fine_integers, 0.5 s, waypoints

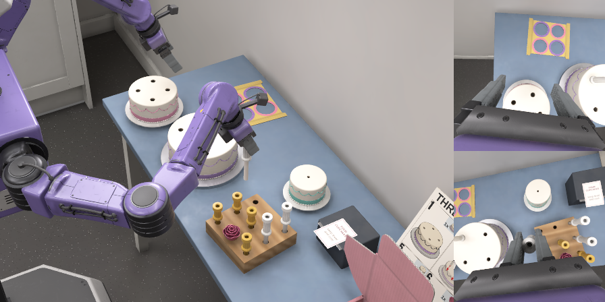R 613 -248 227, 43 2 -90, 5 -100 0, 25. L 609 238 184, 46 -7 -88, -15 -99 0, 94. Base. Camera -41 -1410 1474, 33 65 -69, 89 -45 1
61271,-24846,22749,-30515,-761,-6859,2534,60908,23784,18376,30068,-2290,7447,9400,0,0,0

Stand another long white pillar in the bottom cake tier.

55954,-4445,24058,-30492,-1082,-6841,36,60890,23787,18348,30062,-2290,7447,9400,-1,0,-1
